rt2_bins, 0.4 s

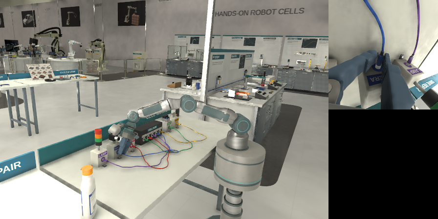R 719 475 48, 12 46 -88, 16 87 47, 18. Base. Camera -56 1625 736, 37 -89 -27, -92 -39 4

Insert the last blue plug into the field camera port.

0 92 131 169 128 130 130 115 128 128 128
